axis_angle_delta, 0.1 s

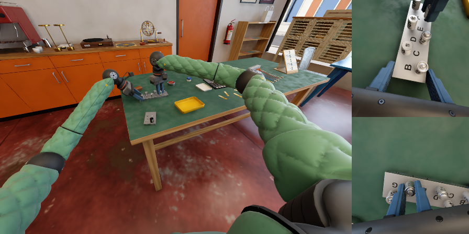R 890 -155 890, 0 0 -100, -44 90 0, 18. L 904 -21 868, 1 -67 -74, -100 -1 0, 60. Camera 146 -27 1300, 72 -24 -65, -31 -95 0

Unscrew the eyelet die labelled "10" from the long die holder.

right position: 0.0 0.0 0.0; rotation: 0.96 -0.13 -0.26 0.2; gripper: 0.0
left position: 0.0 0.0 0.0; rotation: 0.53 0.83 -0.18 0.1; gripper: 10.0
